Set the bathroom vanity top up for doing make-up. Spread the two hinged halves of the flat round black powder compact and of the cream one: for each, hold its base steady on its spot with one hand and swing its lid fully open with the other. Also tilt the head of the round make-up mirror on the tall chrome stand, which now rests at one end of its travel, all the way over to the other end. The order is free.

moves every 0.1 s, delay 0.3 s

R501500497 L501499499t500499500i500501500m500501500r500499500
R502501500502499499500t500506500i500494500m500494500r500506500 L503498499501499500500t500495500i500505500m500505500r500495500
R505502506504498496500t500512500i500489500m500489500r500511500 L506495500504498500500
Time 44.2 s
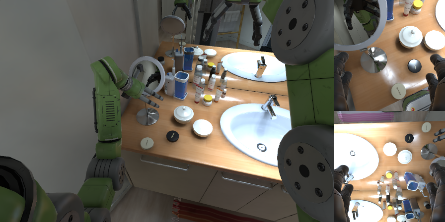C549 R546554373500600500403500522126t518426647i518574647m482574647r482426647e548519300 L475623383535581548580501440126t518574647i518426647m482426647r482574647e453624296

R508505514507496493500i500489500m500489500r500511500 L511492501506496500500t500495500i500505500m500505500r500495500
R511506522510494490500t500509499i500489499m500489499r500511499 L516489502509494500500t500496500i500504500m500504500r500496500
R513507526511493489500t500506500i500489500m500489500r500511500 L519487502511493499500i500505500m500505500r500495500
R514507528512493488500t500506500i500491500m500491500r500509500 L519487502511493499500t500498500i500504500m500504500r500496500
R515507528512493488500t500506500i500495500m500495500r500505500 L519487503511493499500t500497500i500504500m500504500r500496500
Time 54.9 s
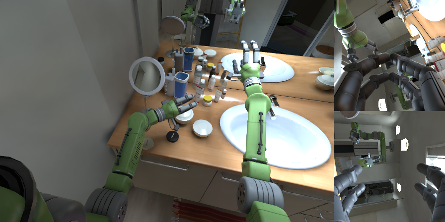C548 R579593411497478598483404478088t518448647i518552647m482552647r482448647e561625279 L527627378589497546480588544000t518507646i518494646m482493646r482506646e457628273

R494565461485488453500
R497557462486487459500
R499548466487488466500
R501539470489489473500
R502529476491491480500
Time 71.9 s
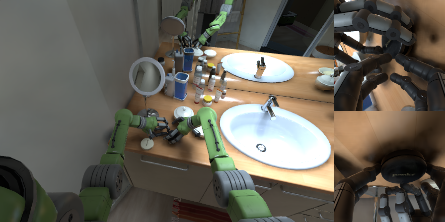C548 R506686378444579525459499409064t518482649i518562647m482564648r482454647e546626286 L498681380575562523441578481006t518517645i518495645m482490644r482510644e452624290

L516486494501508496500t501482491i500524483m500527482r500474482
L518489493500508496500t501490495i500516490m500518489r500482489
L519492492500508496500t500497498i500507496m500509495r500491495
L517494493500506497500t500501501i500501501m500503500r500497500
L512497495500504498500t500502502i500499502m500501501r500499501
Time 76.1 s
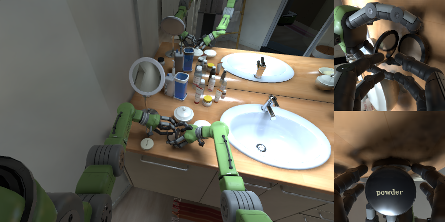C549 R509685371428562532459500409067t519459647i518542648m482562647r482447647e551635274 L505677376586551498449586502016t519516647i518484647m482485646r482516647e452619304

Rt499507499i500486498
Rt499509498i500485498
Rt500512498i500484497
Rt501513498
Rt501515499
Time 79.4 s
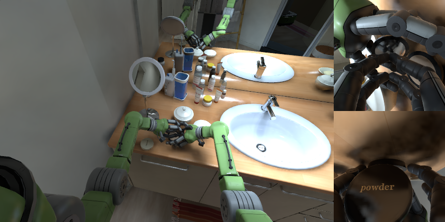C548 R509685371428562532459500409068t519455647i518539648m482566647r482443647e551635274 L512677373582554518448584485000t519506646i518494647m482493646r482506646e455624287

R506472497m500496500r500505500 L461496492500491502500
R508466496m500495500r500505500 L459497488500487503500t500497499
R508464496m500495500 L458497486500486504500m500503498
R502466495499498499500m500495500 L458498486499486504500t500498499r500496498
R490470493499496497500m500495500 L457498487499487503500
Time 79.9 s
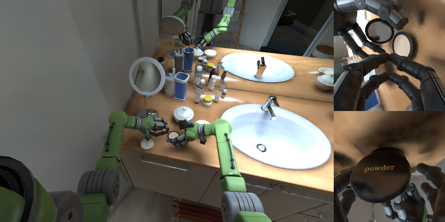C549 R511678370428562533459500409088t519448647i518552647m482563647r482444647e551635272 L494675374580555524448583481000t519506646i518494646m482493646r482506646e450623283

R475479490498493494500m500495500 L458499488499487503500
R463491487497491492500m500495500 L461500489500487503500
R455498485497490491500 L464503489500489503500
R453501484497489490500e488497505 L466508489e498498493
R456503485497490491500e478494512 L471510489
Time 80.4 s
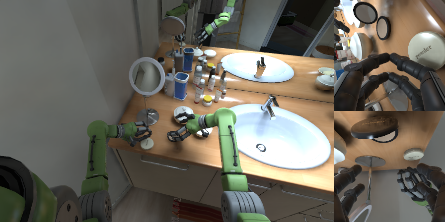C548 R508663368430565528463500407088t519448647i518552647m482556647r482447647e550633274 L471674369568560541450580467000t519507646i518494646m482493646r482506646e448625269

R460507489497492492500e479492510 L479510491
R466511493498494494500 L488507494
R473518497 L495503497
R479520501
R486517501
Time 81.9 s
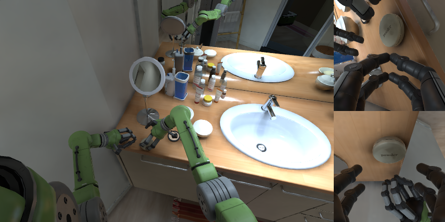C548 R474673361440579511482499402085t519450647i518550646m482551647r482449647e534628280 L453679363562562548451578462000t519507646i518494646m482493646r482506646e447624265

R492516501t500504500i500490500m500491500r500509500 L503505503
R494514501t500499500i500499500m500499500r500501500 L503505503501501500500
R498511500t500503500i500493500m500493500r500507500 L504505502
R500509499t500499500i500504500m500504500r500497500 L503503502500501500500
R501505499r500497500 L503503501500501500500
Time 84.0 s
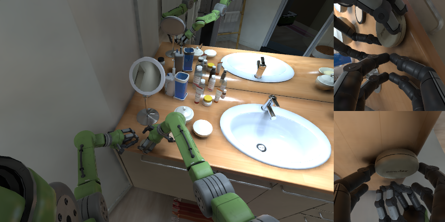C548 R470685362440579511482500402064t518472649i518552649m482546647r482454647e532627282 L456684366564562546450579464000t519507646i518493646m482493646r482506646e446626268

Rt501522495i500491500
Rt501525494i500486500
Ri500485500
Rt500517495i500476501
Rt500513496i500472501
Lr500496499
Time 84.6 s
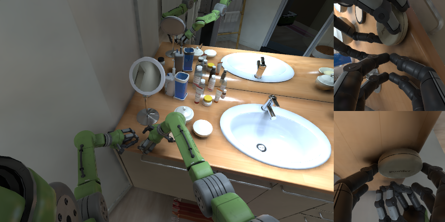C548 R470685362440579511482500402064t519479649i518559648m482546647r482454647e532627282 L456684366564562546450579464000t519507646i518493646m482493646r482506646e446626268

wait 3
R501500501
R501500503 L502500499
R502500505 L506503498500501500500
R502500506 L510506498
R502500506 L512505498
R502499505 L511502497
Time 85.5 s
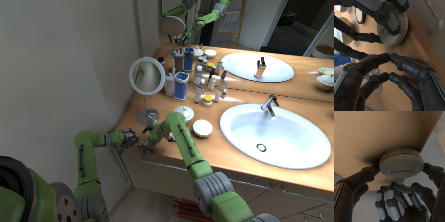C548 R470685363440579511482500402064t519479649i518559648m482546647r482454647e532626283 L456684366564562546450579464000t519507646i518493646m482493646r482506646e446626268

L507499498
Lt500487493i500518491m500517491r500482490
Lt501477486i500531479m500531479r500469478
Lt501472481i500536472m500536472r500464471
R498500500 Lt501478486i500528480m500529480r500472480
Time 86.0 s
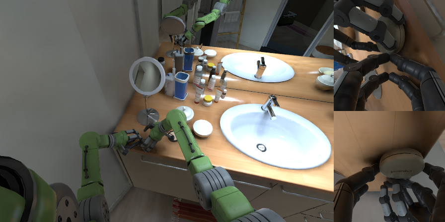C548 R471685366440579510482499402064t519480649i518559648m482546647r482454647e532624286 L460685366564562546450579464000t518507646i518494646m482493646r482506646e447627267

L503497498t501485491i500519488m500520488r500481488
R499501499 L503495498t501477485i500530478m500531478r500470478
R499502499 L502495498t501473482i500534474m500535474r500465473
R499502499501501501500 L502495498t501505501i500497503m500498502r500502502
L502494499i500497503
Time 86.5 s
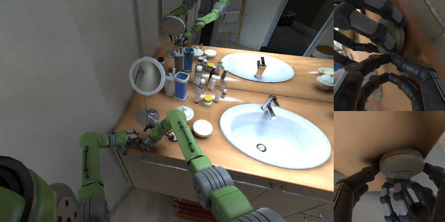C548 R471685366440579510482499402064t519480649i518559648m482546647r482454647e531624286 L461685366564562546450579464000t518506645i518497644m482495644r482504644e447627267

L503494498t501504501m500499502r500501502
L502494498t501500500i500500499m500500499r500499500
L502495499t501486493i500517490m500517490r500483490
L502497499t501476487i500531479m500531480r500469479
Lt500473483i500535473m500536473r500464472
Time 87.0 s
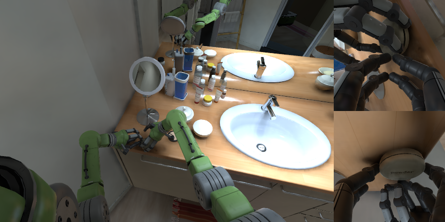C548 R471685366439579511482500402064t519480649i518559648m482546647r482454647e531624286 L461683366564562546450579464002t518513647i518495646m482492646r482507646e447626267

Lt500480489i500526482m500528482r500472481
Lt500487493i500517489m500519489r500481488
Rm500511500 Lt500494497i500507496m500509495r500490495
Rm500508501 Lt500502500i500497501m500499500r500501500
Rm500507501 Lt500503500i500496501m500497500r500502500
Rm500505501 Lm500498500
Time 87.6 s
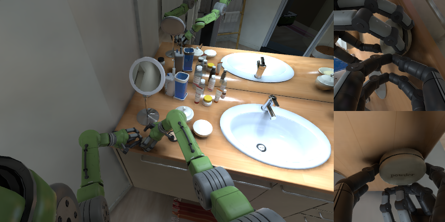C548 R471685366440579511482500402063t519480649i518559648m482546647r482454647e531624286 L461682366564562546450579464000t518509645i518499644m482495644r482505645e447626267

Rm500506500 Lt501491496i500513493m500513493r500486492
Rm500506500 Lt501480489i500528481m500528482r500471481
Rm500506500 Lt501475485i500533475m500534475r500466474
Rm500505500 Lt500479488i500528480m500529480r500471479
Lt500486492i500519487m500521487r500480486
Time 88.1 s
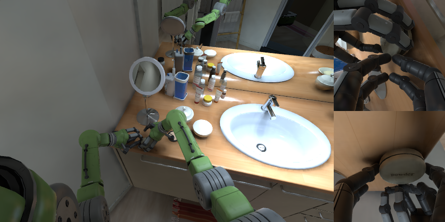C548 R471685366439579511482500402063t519480649i518559648m482558648r482454647e531624286 L461682366564562546450579464000t518510644i518496644m482493644r482506644e447626267

Lt500494496i500510494m500511494r500489493
Lt500501499i500501499m500502499r500499499
Lt500505501i500494502m500495502r500504502
Lr500504502
hold
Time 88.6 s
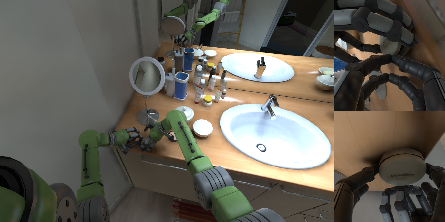C548 R471685366440579511482500402064t519480649i518559648m482564648r482454647e531624286 L461682366564562546450579464000t518508643i518498643m482495643r482505643e447626267

L501498499t501489496i500514493m500515492r500485492
L502494499t501478488i500530480m500530480r500470480
L505490499501502500500t500474486i500534475m500534476r500466475
L509486499501505498500t500480488i500528480m500528480r500471479
L512485498501508497500t500486493i500519488m500520488r500480487
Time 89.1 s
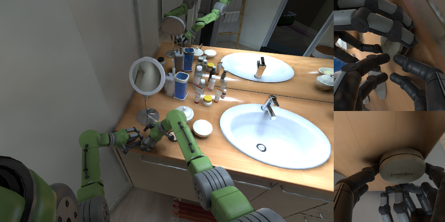C548 R471685366439579511482500402064t519480649i518559648m482564648r482454647e531624286 L462682366564562546450579464001t518512644i518495644m482492644r482507644e447626266

L515485498502510497500t500494497i500511495m500511495r500489494
L518487498502511497500t500501500i500501500m500501500r500498499
L520489497502511496500t500506502i500495503m500494503r500505502
L519492497501509496500i500495502
L515494498501507497500t500501501i500500501m500501500r500499500
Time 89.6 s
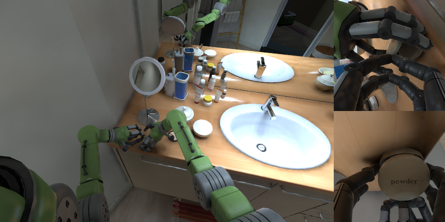C548 R471685366440579511482500402064t519480649i518559648m482564648r482454647e532624286 L466675365570559540449581471000t518508643i518498642m482495642r482505642e447624268

L510496498501505498500t500497500i500503499m500504499r500496499
Lt500496499i500505498m500506498r500495499
L502499499t501496500m500504499r500496500
Li500503500m500504500r500496500
Lt500496500i500503500r500495500
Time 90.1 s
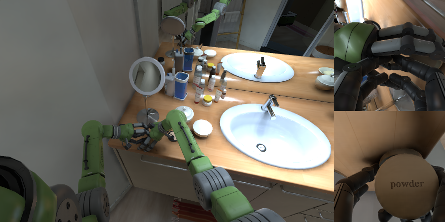C548 R471685366439579511482500402064t519479649i518559648m482564648r482454647e531624286 L474671364578554531450584480001t518512644i518496644m482492644r482507643e447623272

Lt500496499m500505499r500495499
Rt500513496i500474501m500505499 Li500503499
R499502498t500506499i500488502m500502500 Lt500499499i500501499m500502499r500498499
R499501497t500499500i500500501m500499500 Lt500501500i500499500m500499500r500501500
R498501496i500501500m500498500r500499500 L501500499500499501500t500502500i500498500m500498500r500502500
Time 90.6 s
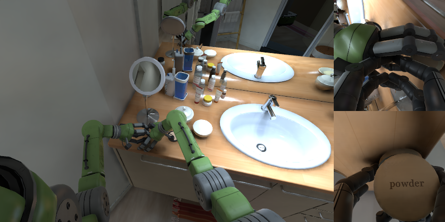C548 R471685366439578512481500402064t519479649i518559648m482564648r482454647e532624286 L474670364579554530450584481000t518511645i518498644m482493645r482505645e447623272

R498502495t500499499i500502500m500500501r500498500 L501499499500498501500t500503500i500497500m500498500r500503500
R498501495t500499499i500502500m500503500r500497500 L496498500500497502500m500498500
R499501494t500498499i500504500m500504500r500496500 L488498501500496503500
R499501494t500490498i500510500m500506500r500490500 L486502501500496502500i500495501m500497500r500504500
R499501494t500479497i500511499m500505499r500486500 L490509499500497501500t500500501i500492502m500496501r500505501
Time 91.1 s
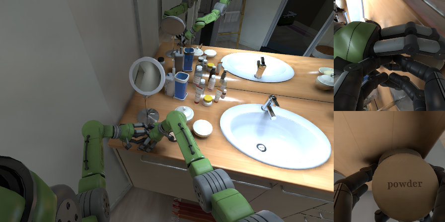C548 R470685365439579512481501402069t518476649i518560648m482566648r482453647e532625285 L474670364578554531450584480001t518513645i518496644m482491645r482508645e447623271

R500500495t501472496m500504499 L497513498500498501500i500492502r500505501
R500499496t501468495i500504499r500495499 L501515498t500501501i500494502m500497501
R503498496501500503500t501479497r500501500 L503512498r500502501
R507498495501500507500t500497501r500503500
R510499494502500510500t500507503i500499500r500504500 Li500499500
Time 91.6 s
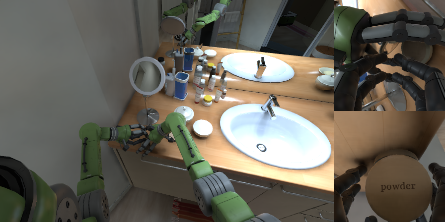C548 R470686363440579512481500402104t518452646i518572647m482573647r482439647e532627283 L469674364575557535448582477010t518514646i518488646m482487646r482513646e447624270

R510498494502499512500i500498500r500504500 Li500499500r500501500
R511499494502500512500t500505501i500497500r500505500 L501499498
R510499496502500511500i500496500r500504500
R508499498502500508500t500502500i500496500m500498500
R504499499i500496500m500497500
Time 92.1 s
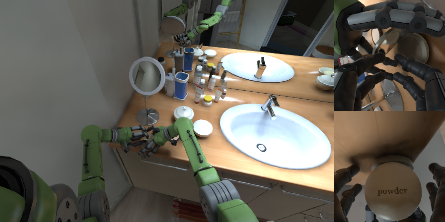C548 R473685361429569513482500402110t519446646i518572647m482573647r482443647e536631279 L470677364574557535448582477013t518515646i518486647m482486646r482515647e447625270

Ri500496500m500496500
R500499498500500501500t500500501i500496500m500496500
Ri500495500m500496500
Rt500499500i500495499m500496500
Ri500495500m500496500
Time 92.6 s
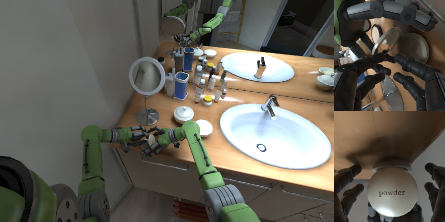C548 R475685361423562515481500402101t519448646i518565647m482570647r482446647e539633276 L470677364574557535448582477014t518515646i518485647m482486646r482515647e447625270

Rt500503500i500493500m500496500
Rt500516500i500482502
hold
Ri500483501
Ri500487499
hold
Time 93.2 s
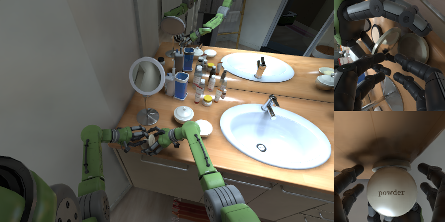C548 R475685360422561515481500402079t519456647i518550648m482562647r482446647e539633276 L470677364574557535448582477014t518515646i518485647m482486646r482515647e447625270

Ri500491498
Rt499505498i500490498
Rt499507497i500488498
Rt499509496i500486497
Rt499511497i500484497
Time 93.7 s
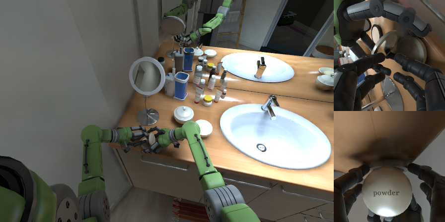C548 R475685360422561515481500402060t519461647i518537647m482562647r482446647e539633276 L470677364574557535448582477014t518515646i518485647m482486646r482515647e447625270

R501499499t500512498i500483497
hold
Lt500498500i500503500m500502500r500497500
L504500498t500495500i500505500m500504500r500495500
L508500498500499500500
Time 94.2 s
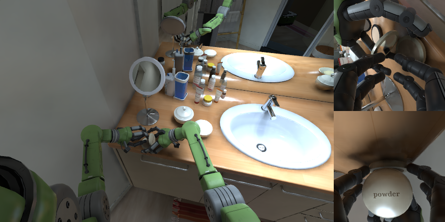C548 R475685360422561515481500402058t518462645i518536647m482562647r482446647e540633276 L470677364574557535448582477014t518515646i518485647m482486646r482515647e447625270

L512500498t500495500i500505500m500504500r500495500
L515499498500498500500t500495500i500505500m500504500r500495500
L517500497i500505500m500504500r500495500
L517500497500498500500t500495500i500505500m500505500r500495500
R500500499 L514499498t500499500i500502500m500501500r500499500
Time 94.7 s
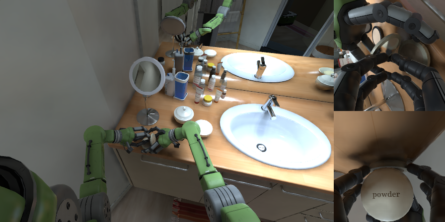C548 R475685360422561515481500402057t518462645i518536647m482562647r482446647e540633276 L473677364574557536449582476003t518509646i518491647m482490646r482510647e448625269

L511499497t500492496i500513494m500511495r500488494
L508499498t500495498i500508497m500506498r500493497
L506499498i500507497m500506498
Lm500505498
R501499498
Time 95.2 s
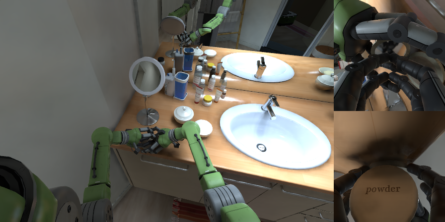C548 R475685361422561515481500402057t518462645i518536647m482562647r482446647e539633277 L480677363573557538449582474000t518506646i518494647m482493646r482505646e450626265

hold
Lt500496498i500506497r500495498
Rt500500501i500498500 L500499499t500497498i500505497m500504498
Ri500499500 L495498499t500507500i500494500m500494500r500506500
Rt500500499i500501500r500499500 L489496500500499501500t500527502i500474502m500475502r500526502
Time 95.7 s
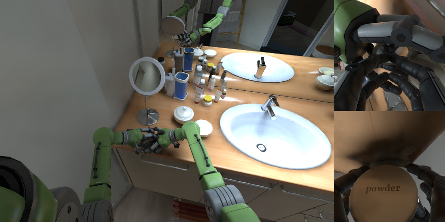C548 R475685360422561515481500402057t518462645i518536647m482562647r482446647e539633276 L481677363573557538449582474000t518506647i518494647m482493646r482506647e450626265

Rt500500499i500501500m500502500r500498500 L481494501500498501500t500538500i500461500m500462500r500538500
Rt500499499i500502500m500503500r500497500 L476492502499497501500t500533499i500465499m500466499r500535499
Rt500498500i500502500m500504500r500497500 L476485503498494501500m500479498r500522498
R501498499t500493501i500507500m500506500r500494500 L479478504497492502500m500491499
R502491499t500489501i500513499m500504500r500496500 L486469505496488504500t500501500i500497500m500497500r500503500
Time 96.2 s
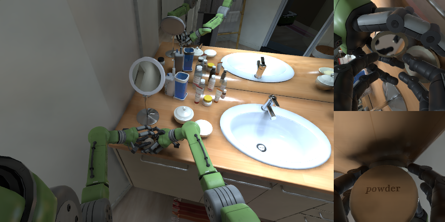C548 R475685360422561515481500402061t518461645i518538647m482563647r482445647e539633276 L475676363572557539449582473051t518535648i518468648m482468648r482531648e449625265

R503483498t500490501i500513499m500501500r500499500 L492462506495485504500
R505473498m500498500r500502500 L496457507494483504500e505493492
R506466498i500504500m500496500r500504500 L497454509494483505500e503500498
R507461499m500496499r500504499 L498453515494483505500e501500509
R508462497t501499500m500496499r500505499e502497501 L499453522495484504500e500495520
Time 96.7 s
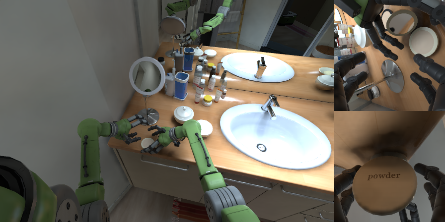C548 R476680360422561515481500402084t518450646i518550646m482569647r482441647e540633276 L466662367560564548452577457077t518546647i518453647m482454647r482546647e450621263

R513465493501500498500m500496500r500504500 L503455530495484504500e500492533
R519470486502501495500m500496500e503502496 L506458536495485504500e501488542
R526476479503503490500m500495500e503503493 L508460539496487504500e503480546
R532483473505505487500m500495500e503505490 L508462540496489503500e505474547
R537487468506506485500m500495500 L509462540497489503500
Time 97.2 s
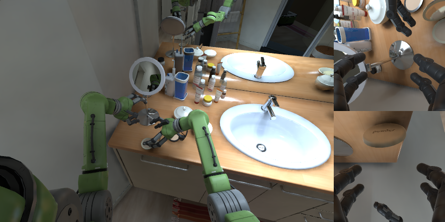C548 R481662358424563516480502402088t519448646i518552647m482562646r482447646e542634274 L465639379539573556462568437077t518546647i518454647m482454647r482546647e450619269

R540488466507506484500m500495500 L509463540497489503500
R540487466506506483500m500495500 L509462540497489503500
R540487466506505483500m500496500 L508464540497490503500
R540487467506505483500 L507471533498491502500
R540488467505506483500 L505479523499493502500
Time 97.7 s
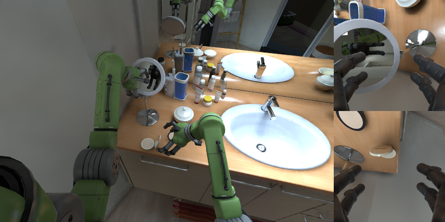C548 R500654344444577530473518405089t519448646i518552647m482555646r482448647e545639258 L469620401523579556473561425077t518546647i518454647m482454647r482546647e453606294

R540488466505506483500 L502488511
R538488466505505483500
R531490472504504486500 L500500498500500500500
R523493480503503490500 L500500498
R513497490502502494500
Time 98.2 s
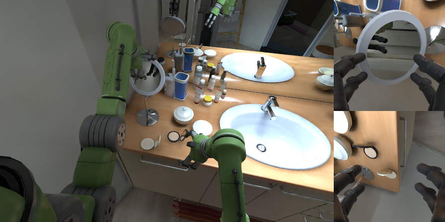C549 R521648328472585544471536411089t519448646i518552647m482552646r482448647e547641241 L471608414514582556480557420077t518546647i518454647m482454647r482546647e457590309

hold
hold
hold
R500500498
hold
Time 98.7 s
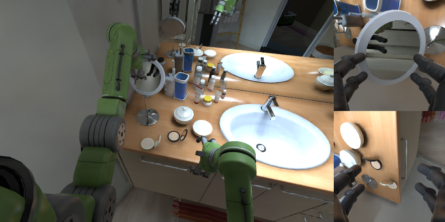C548 R530645322485586549472544414089t519448646i518552647m482552646r482448647e548641233 L471608414514582555480557420077t518546647i518454647m482454647r482546647e457590310

R500500497 L500498497
L500498497
R500500498
hold
hold
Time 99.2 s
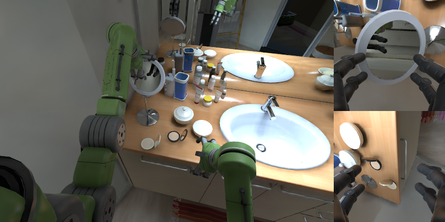C548 R530645321485586549472544414089t519448646i518552647m482552646r482448647e548641233 L471608414514582556480557420077t518546647i518454647m482454647r482546647e457590310

hold
L500499498t500511501r500512500
Lt500510501
Lt500517498r500517498
R500500499 Lt500522494r500517496
Lt500521494r500517495
Lt500515496r500517495
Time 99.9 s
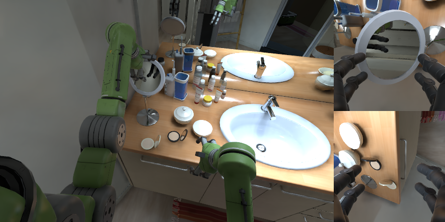C548 R530645321485586548472543414089t519448646i518552647m482552646r482448647e548641233 L471608414514582556480557420086t518555648i518454647m482454647r482555647e457590309

Lt500509498r500514495
Lt500508498r500511496
Lt500508497r500509497
Lt500508497r500507498
Lt500508496r500506498
